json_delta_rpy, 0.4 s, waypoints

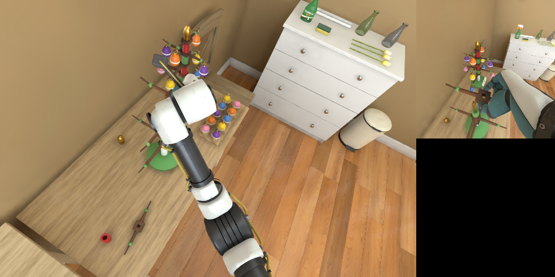R 574 -614 414, 54 -1 -84, -1 -100 0, 17, tips 15 25 124, 15 69 125, 6 45 63, -10 42 56, -22 42 51. Base. Camera 342 -238 904, 13 -52 -84, -86 -48 16

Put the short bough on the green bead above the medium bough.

{"arm": {"position": {"x": 26.6, "y": 11.0, "z": -14.7}, "rotation": {"roll": -0.3, "pitch": 0.7, "yaw": -1.0}, "grip": 0.02, "thumb": {"thumb_x": 0.5, "thumb_y": 10.6, "thumb_z": -2.8}, "index": {"index_x": 1.5, "index_y": -11.3, "index_z": -3.1}, "middle": {"middle_x": 0.0, "middle_y": -0.8, "middle_z": 0.4}, "ring": {"ring_x": -0.2, "ring_y": -0.7, "ring_z": 0.2}, "little": {"little_x": 0.7, "little_y": -0.8, "little_z": 0.7}}, "base": {"forward": 0.0, "left": 0.1, "turn_left": 0.0}}
